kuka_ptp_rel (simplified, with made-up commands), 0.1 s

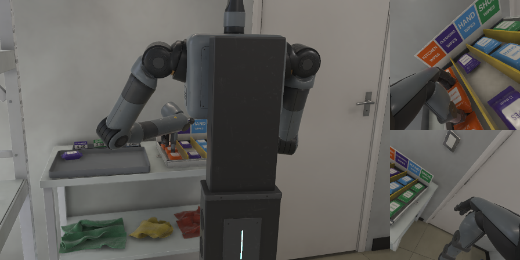R joints 9 -3 14 143 3 -114 -10, 424 -315 252, 0 0 -100, 100 0 0, 96, tips 17 -13 122, 29 106 123, 6 107 125, -18 107 121. L joints 8 35 -41 110 0 -70 60, 520 167 28, 0 0 -100, -99 -13 0, 58, tips 17 -8 124, 27 -82 125, 6 -82 124, -13 -41 65. Torso joints 759. Base. Camera -1057 233 511, 97 -11 -24, -10 -99 2

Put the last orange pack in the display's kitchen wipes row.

L: PTP_REL {A1 0.08, A2 0.11, A3 -0.11, A4 -0.03, A5 0.05, A6 0.05, A7 0.13}
L: GRIP(54.5)
